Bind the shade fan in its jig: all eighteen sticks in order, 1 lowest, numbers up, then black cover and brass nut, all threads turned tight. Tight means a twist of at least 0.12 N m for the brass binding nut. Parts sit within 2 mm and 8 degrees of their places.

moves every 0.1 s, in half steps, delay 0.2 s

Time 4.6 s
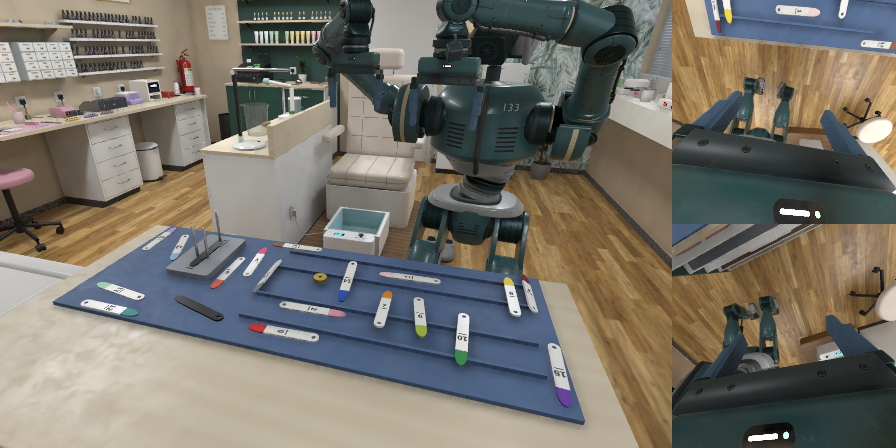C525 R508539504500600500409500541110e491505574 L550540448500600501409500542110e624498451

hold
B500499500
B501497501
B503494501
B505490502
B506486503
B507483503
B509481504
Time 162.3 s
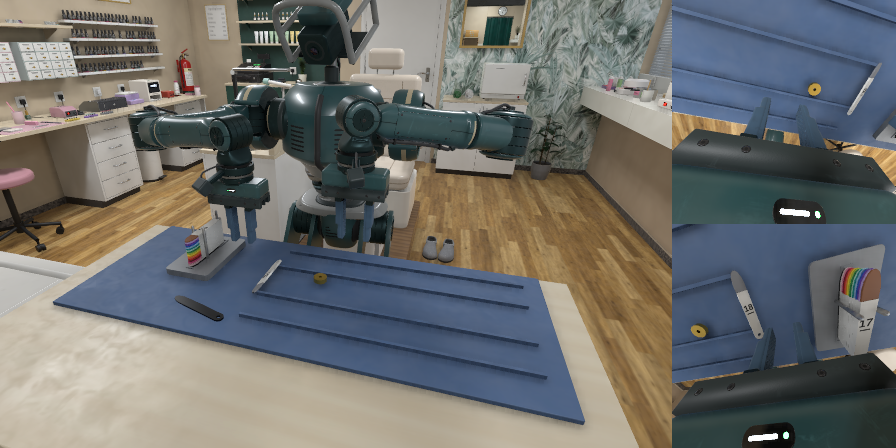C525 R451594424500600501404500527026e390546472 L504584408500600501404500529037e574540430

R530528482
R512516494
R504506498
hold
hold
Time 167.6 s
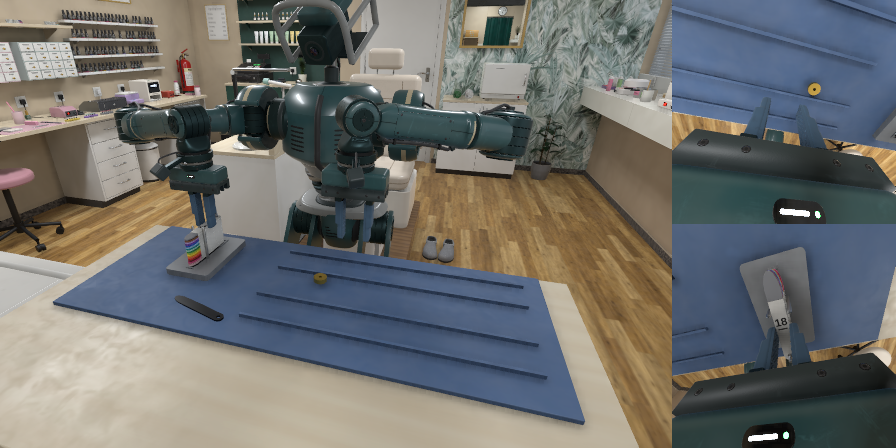C525 R426590437500600500404500528017e373547490 L504583408500600501404500529037e574540430

R500500500500500500513
hold
hold
hold
R500488500
R500466500
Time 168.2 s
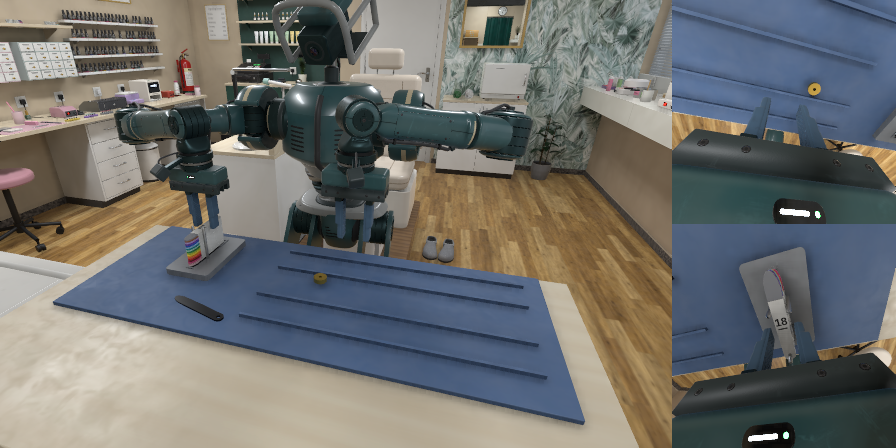C525 R426590438500600500404501528030e373547490 L504583408500600501404500529037e574540430

R504456484500518500500
R510464454500548500500
R514486430500574500500e538478456
R515508420500586500500
R515524422500588500500
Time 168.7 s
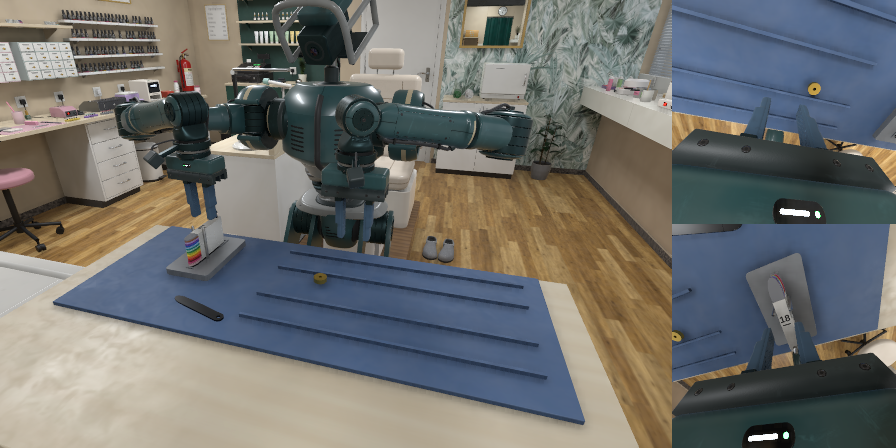C525 R427582431501600500413501549030e378542484 L504583408500600501404500529037e574540430

R515532420500588500500
R515536420498588500500
R515538420498588502500
R515542422498588502500
R515544422498586500500
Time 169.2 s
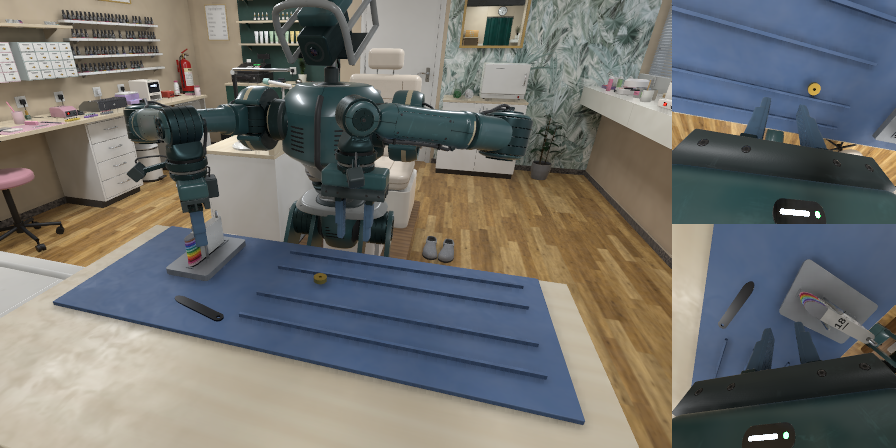C525 R431588413501600500466500594030e388543474 L504583408500600501404500529037e574540430

R514544428498580500500
R512540438498568500500
R508536452498552500500
R504528470500532500500
R502518486500516500500
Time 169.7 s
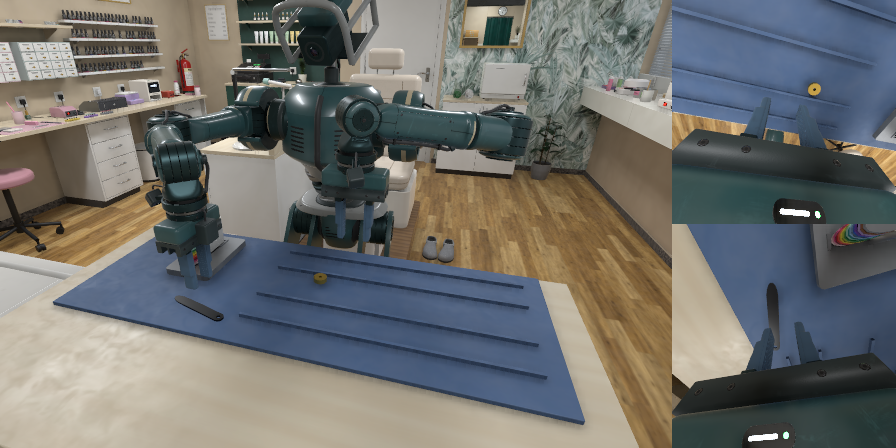C525 R435598394500600500538500593030e405548463 L504583408500600501404500529037e574540430

R502508494498506500500
hold
hold
R500516500500500502500
R500530498500502502500
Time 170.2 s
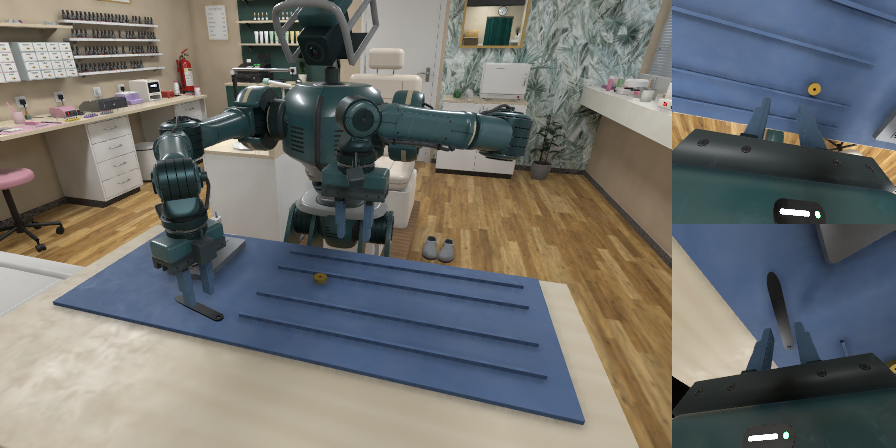C525 R436602389501600499552500585030e411550461 L504583408500600501404500529037e574540430

R502534498
R500526498
R500514500
R500506500
hold
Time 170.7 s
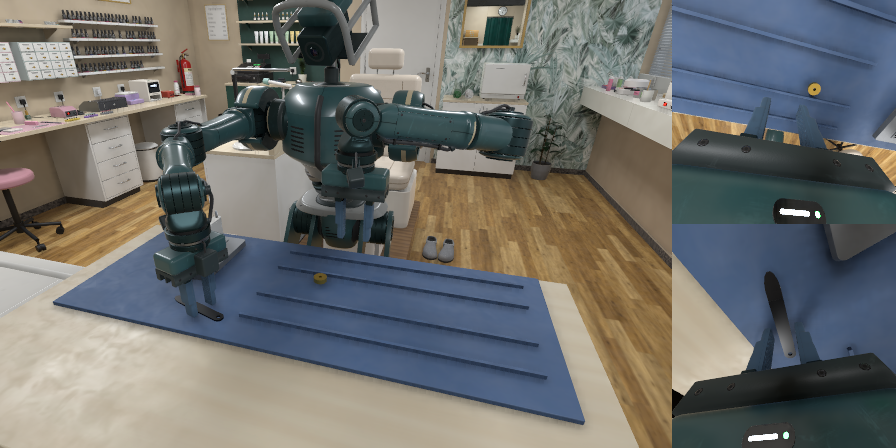C525 R436608389500600499553501585030e411552461 L504584408500600501404500529037e574540430

hold
R500502500500500500470
hold
hold
hold
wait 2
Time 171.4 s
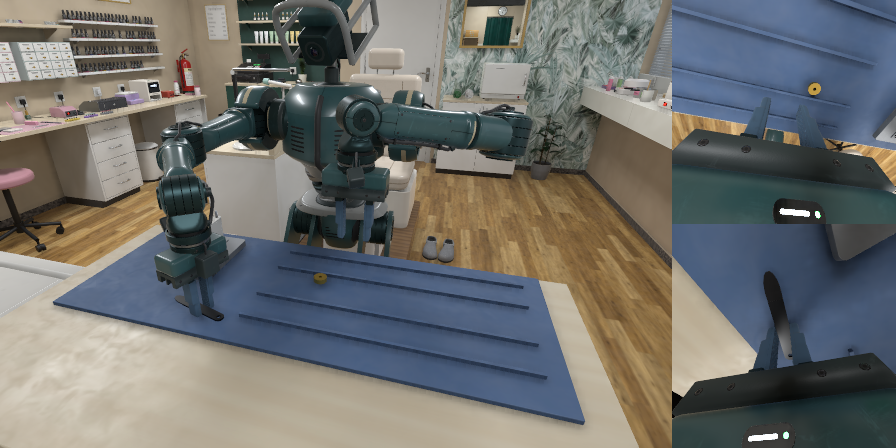C525 R436608389500600499553501585017e411553461 L504583408500600501404500529037e574540430

R498490500500498500500 L498500500500490500500
R498470502500496500500 L494498500500472500500
R496446518500480500500 L488500502500446500500e492490498
R492430544500452500500 L484508504500420500500e486490496
R486428564500430498500 L480514506500400500500e486492496
R485442574502420498500 L480518506500396500500
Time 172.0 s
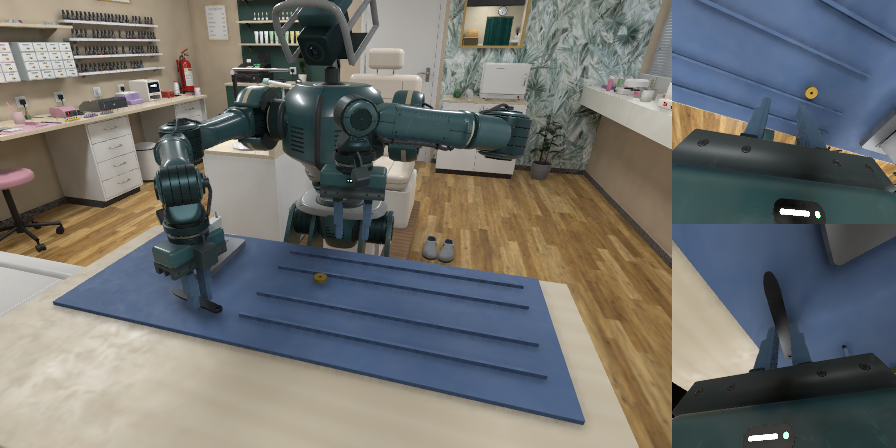C525 R435603391500600499548501588017e409550461 L503583408500600501400500509037e573540430

R485454578502416500500 L480520504500396500500
R487460580502412500500 L480522504500394500500
R485466580502412500500 L478522506500394502500
R485470580502410500500 L480522506500394502500
R485474582502410500500 L480524504500394500500
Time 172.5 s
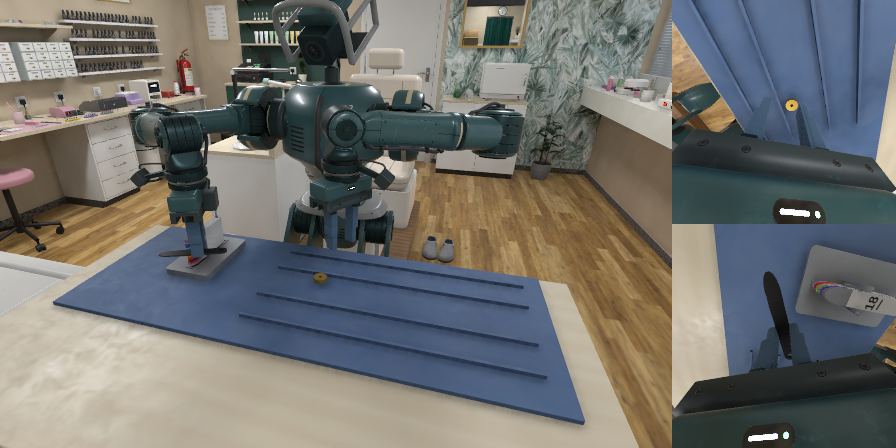C525 R431587411500600499471501596017e387543475 L498589409501600501441501420037e569539428

R485478582502410500500 L480526504500394500500e484496496
R485486576502416500500 L478526504500394500500
R486492566502426500500 L480526506500394500500
R490502550502444500500 L480528504500400500500
R494510530502468500500 L484526502500416502500
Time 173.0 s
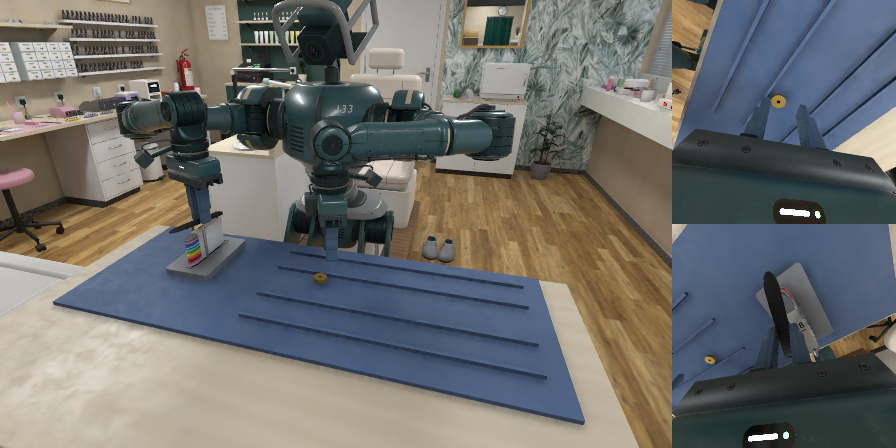C525 R427582432500600499412501548017e375543487 L492595411501600501532501405037e564540427

R498512514502486500500 L488522502500436502500
L494518502500458500500
L496512502500476500500
L498506500
hold
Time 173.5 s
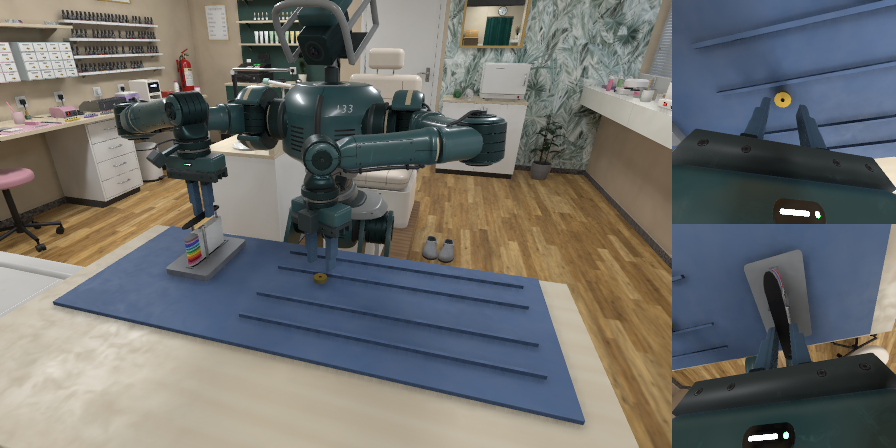C525 R426584438500600500404500528017e373544489 L489601411500600501580500440037e562542426

hold
hold
R500504500 L498518500
R502508500 L498536500
R502514500 L498542500
R500516500 L498532498
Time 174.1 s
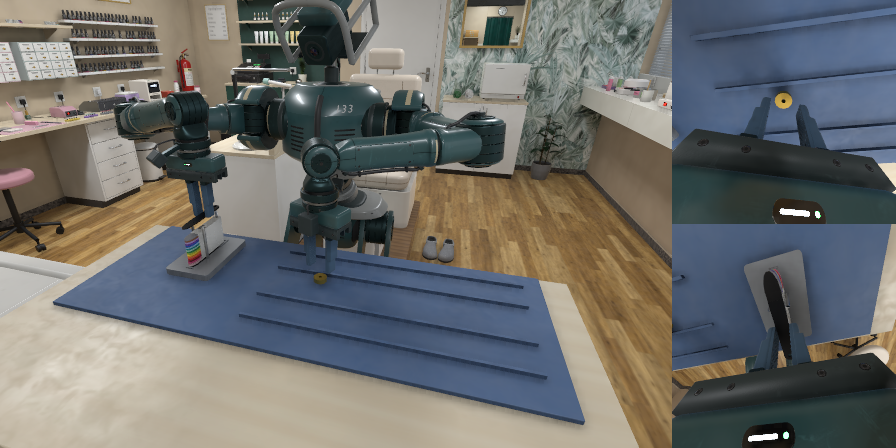C525 R426584438500600500404500528017e373544489 L489603411500600501581500441037e561542426

R500520500 L500518500
R500522500
R500514500
hold
hold
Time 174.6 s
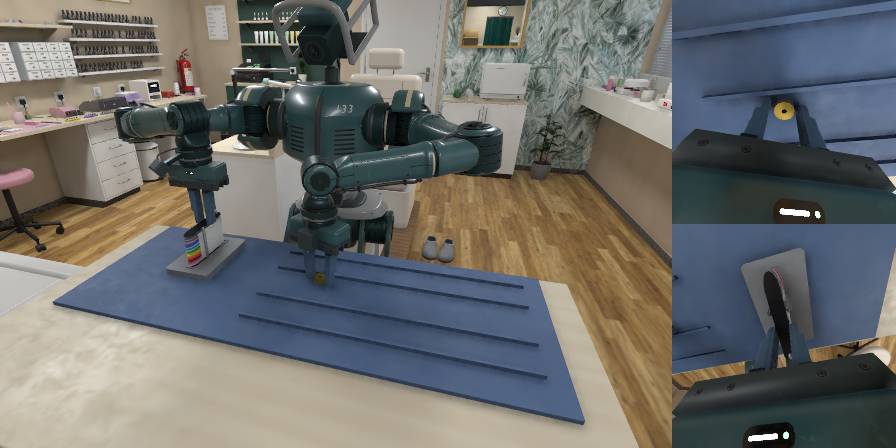C525 R426588437500600500404500528017e373546489 L488609411500600501581500441037e561546426

R500500500500500500513 L500500500500500500463
hold
hold
hold
hold
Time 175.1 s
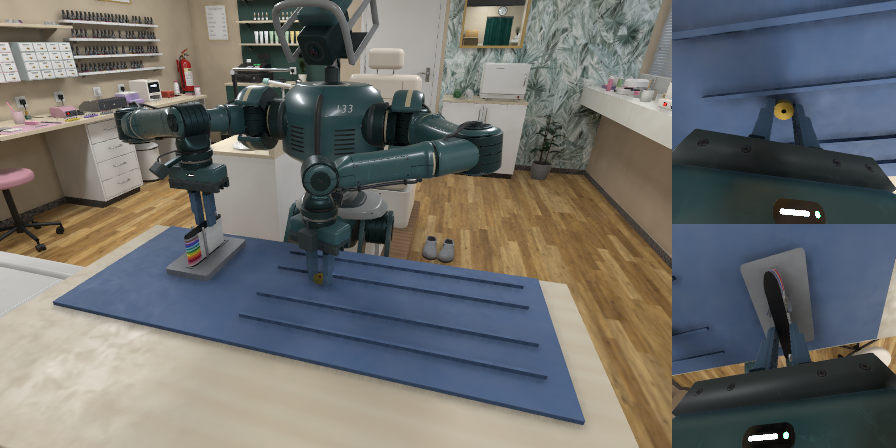C525 R426589437501600500404500528017e373547490 L488609411500600501581500441025e561546426

hold
R498498500 L500496500
R494482500 L496476502500498500500
R480464500 L488454506500492500500
R444460498 L462436524500472500500
R408470497 L436428540500452500500e444454498
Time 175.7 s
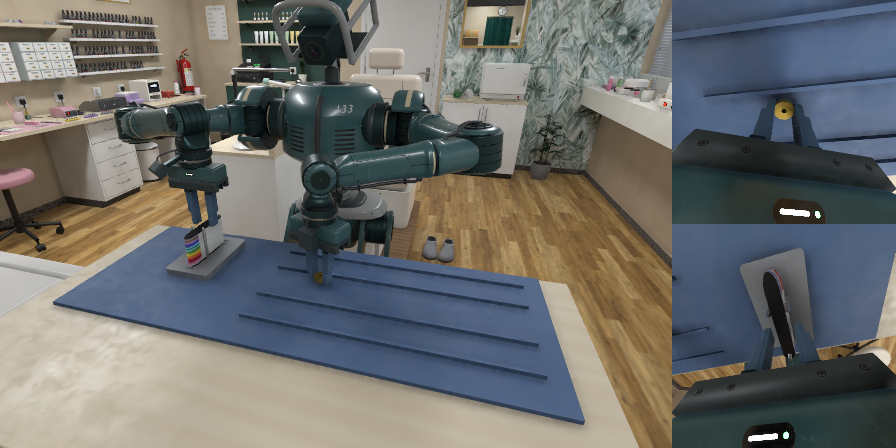C525 R425586437500600500404500528030e372545490 L488606412500600501582500442025e560544426

R386484497498500500500 L416434553500440498500
R382494499e472496554 L408448557500432498500
R382500497 L404460559502428500500
R386502497 L402464559500428502500
R400506499 L402470561500428502500
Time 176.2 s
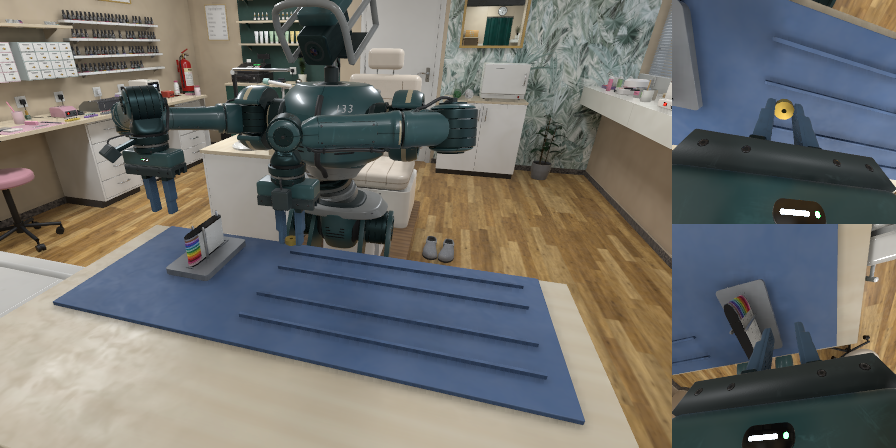C525 R400581436501600499404501528030e365544503 L469590423501600501599499488025e540533426

R416506499 L402474561500428500500
R442504498 L400478561500426500500
R464502498 L402482559500428500500
R484500498 L414490555500434502500
L428498544500446502500
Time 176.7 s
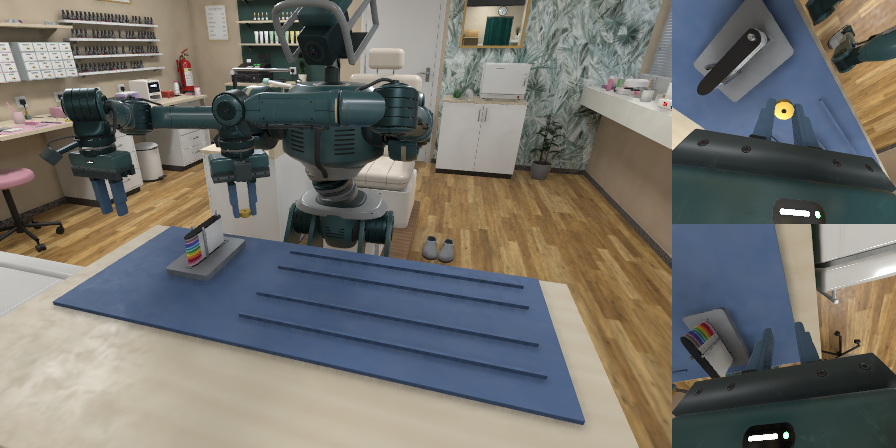C525 R378582436501600499404501528030e363545508 L443583438501600501586498551025e514528435

L454506526500464502500
L476512514500482500500
L492510504500492500500
R500500500
L500498500500500502500
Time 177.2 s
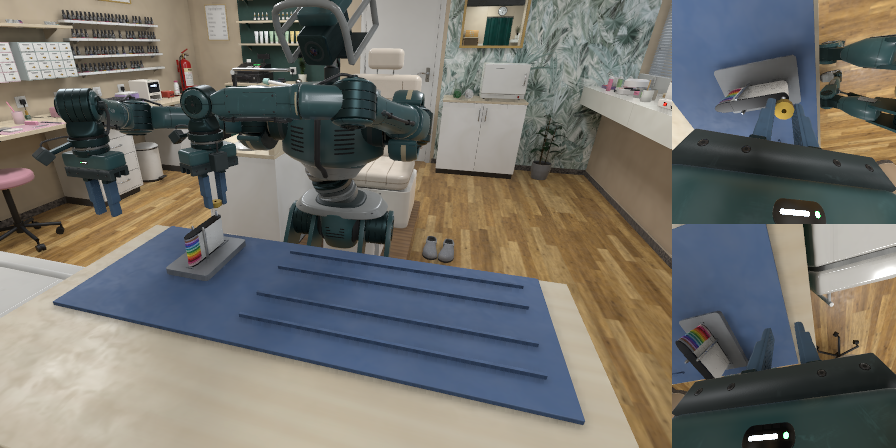C525 R377582435500600499404501528030e363545508 L429583446501600501564499577025e503528441

L500498500
hold
L500502500
L500506498
L500510496
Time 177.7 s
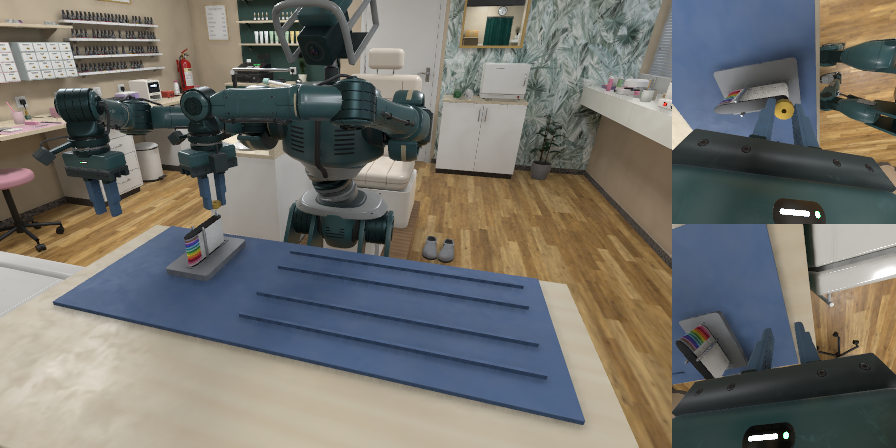C525 R377582435500600499404501528030e363545508 L429584446500600501563499578025e503528441

L500512498
L500512500
L500510500
L500510500
hold
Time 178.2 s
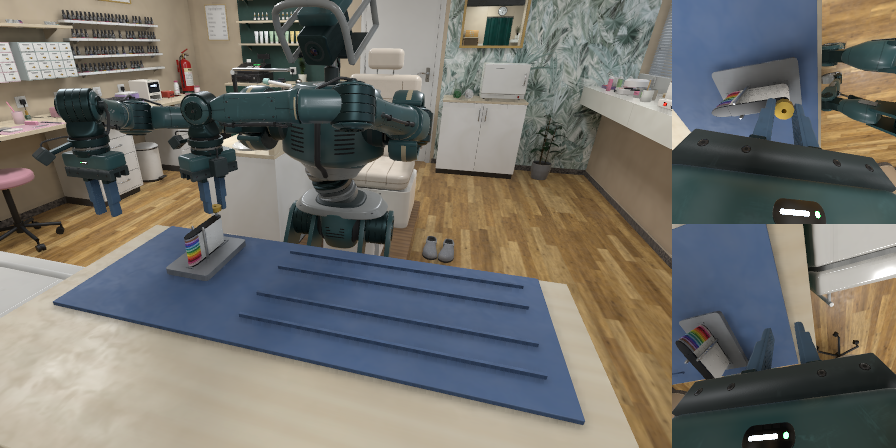C525 R377582435500600499404501528030e363545508 L429586446500600501563499578025e503529441

hold
L500504500500500498500
hold
hold
L500502500500512500500
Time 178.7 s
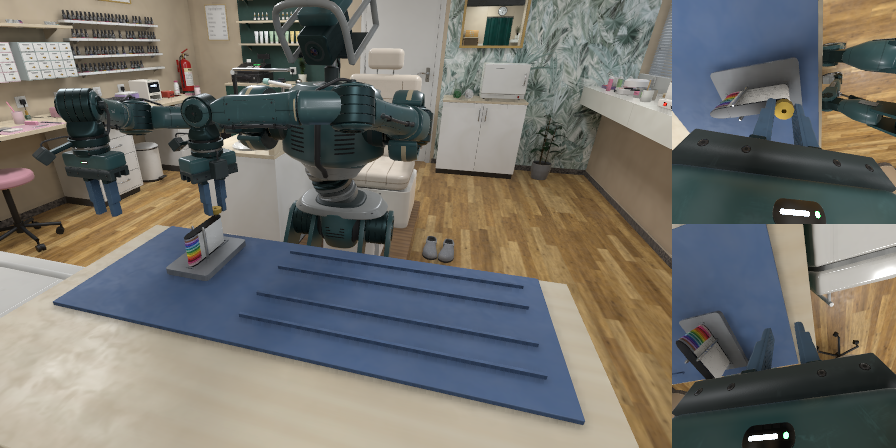C525 R377582435500600499404501528030e363545508 L429587446501600501563499578025e503529441

L500502500500526500500
L500502500500552500500
L500502500500578500500
L500502500500602500500
L500502500500616500500
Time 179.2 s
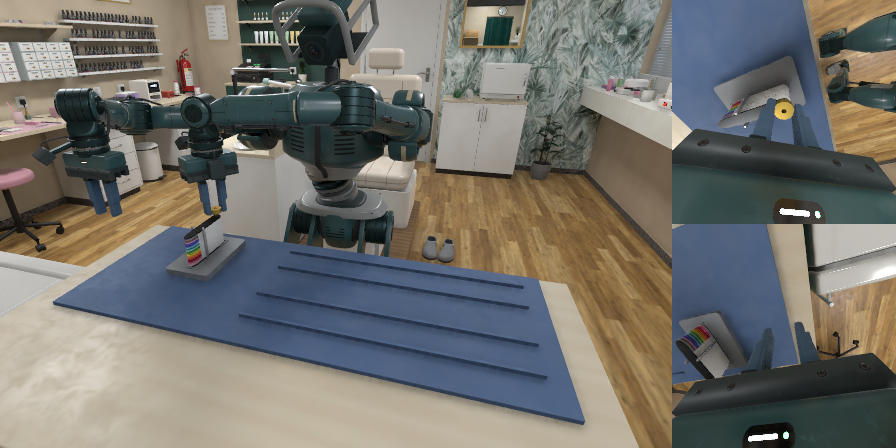C525 R377582435500600499404501528030e363545508 L429587446500600501581499558025e503530441

L500500500500624500500
L500500500500624500500
L500500500500624500500
L500500500500624500500
L500500500500624500500
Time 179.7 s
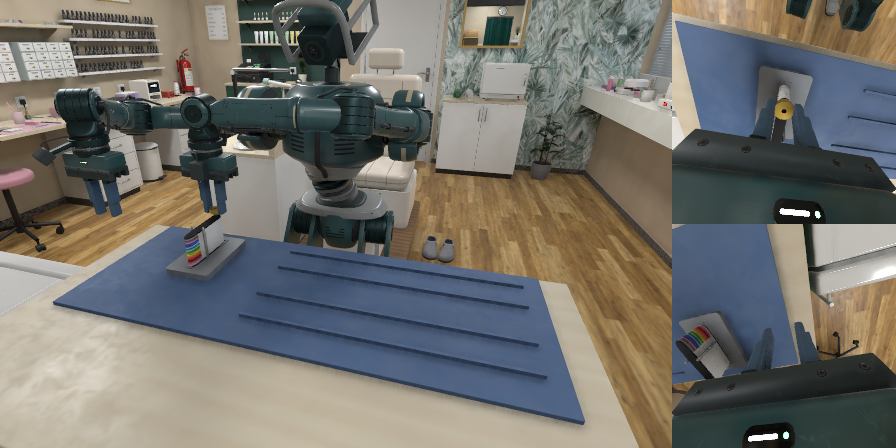C525 R377582435500600499404501528030e363545508 L429587446501600501585500448025e503534440

L500500500500622500500
L500500500500622500500
L500500500500624500500
L500500500500624502500
L500500500500624502500
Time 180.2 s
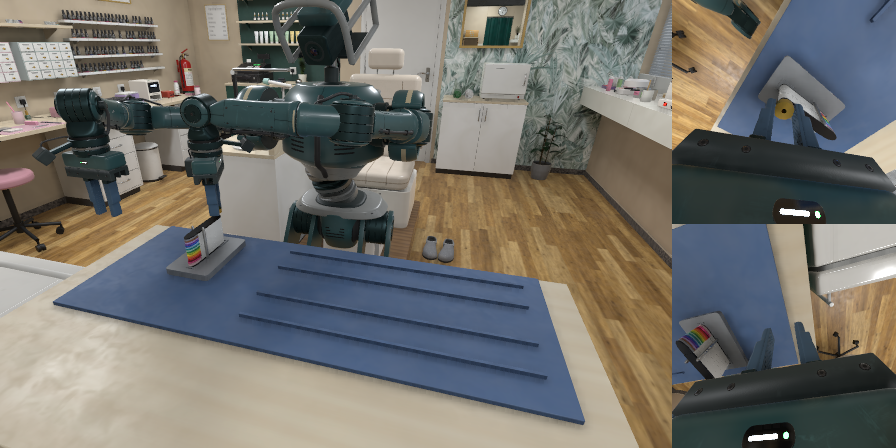C525 R377582435500600499404501528030e363545508 L429587446501600501492501400025e502536439

L500500500500622500500
L498500500500624500500
L498500500500622500500
L500500500500622500500
L500500500500622500500
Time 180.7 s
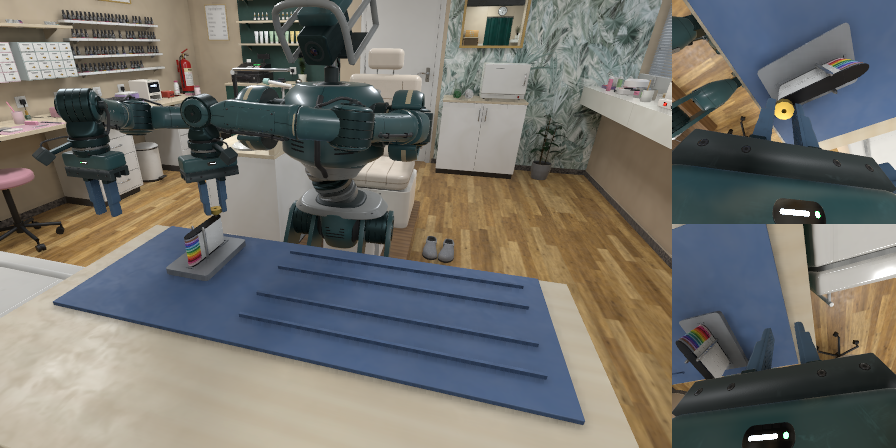C525 R377582435500600499404501528030e363545508 L429587446501600501411501454025e502538439

L500500500500622500500
L500500500500624500500
L500500500500622500500
L500500500500612500500
L500500500500598500500
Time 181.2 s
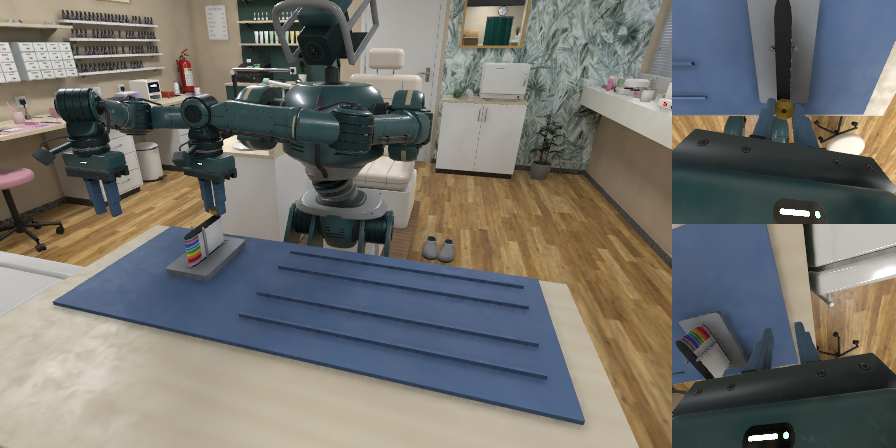C525 R377582435500600499404501528030e363545508 L429587446501600500419500559025e502540439

L500500500500560500500
L500500500500524500500
hold
hold
L500500500500488500510
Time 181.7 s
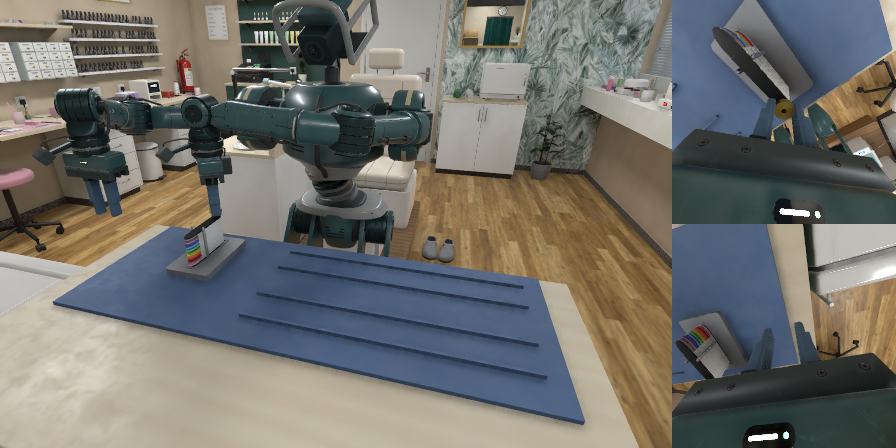C525 R377582435500600499404501528030e363545508 L429587446500600500464500593025e502540438

L500500500500474500508
L500500500500448500500
L500500500500422500500
L500500500500398500500
L500500500502384500500
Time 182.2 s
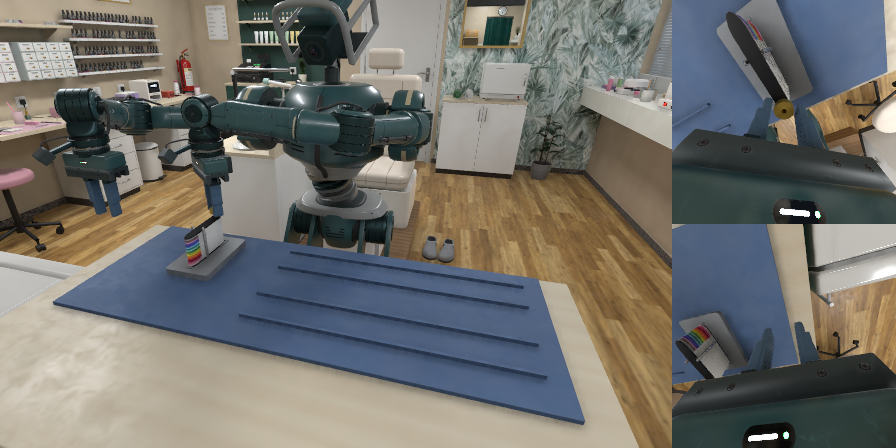C525 R377582435500600499404501528030e363545508 L429587446500600500434500575033e502540439

L500500500502380500500
L500500498500376500500
L500500500500376500500
L500500500500378500500
L500500500500376500500
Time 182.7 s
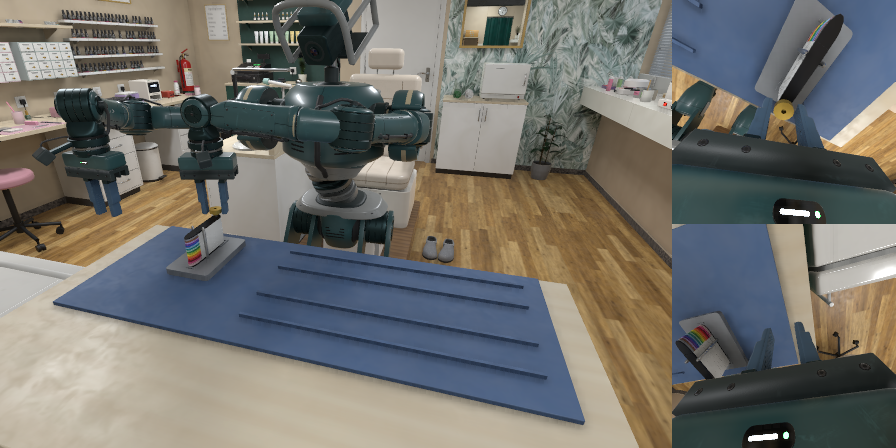C525 R377582435500600499404501528030e363545508 L429587446501600500401501488033e502539439

L500500500500378500500
L500500500500376500500
L500500500500376500500
L500500500500378500500
L500500500500378500500
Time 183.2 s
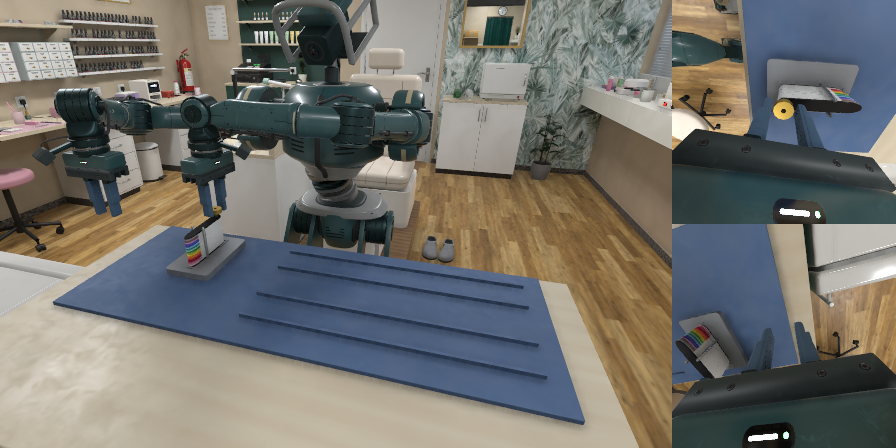C525 R377582435500600499404501528030e363545508 L429587446501600501467501406033e503537439

L500500500500378500500
L500500500500376500500
L500500500500376500500
L500500500500378500500
L500500500500376500500
